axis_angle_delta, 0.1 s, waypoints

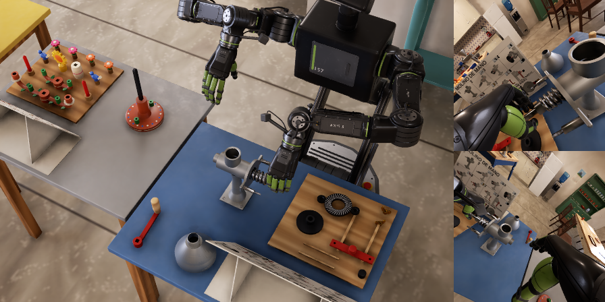R 413 -233 1144, 0 0 -100, 100 0 0, 96, tips 15 -12 123, 21 106 124, 4 106 125, -13 107 122, -28 104 102. L 545 17 975, -1 0 -100, -100 0 1, 20, tips 15 -31 124, 21 -66 125, 4 -66 125, -13 -62 121, -27 -66 110. Base. Camera 1481 429 2475, -51 -32 -80, -49 87 -3

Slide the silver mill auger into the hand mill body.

right position: 0.0 0.0 0.0; rotation: -0.81 -0.58 0.01 0.1
left position: 0.1 0.0 -0.1; gripper: 2.2; thumb: 0.0 0.1 0.0; index: 0.0 -0.1 0.0; middle: 0.0 -0.1 0.0; ring: 0.0 -0.4 0.0; little: 0.0 -0.2 0.0
base: 0.0 0.0 0.1
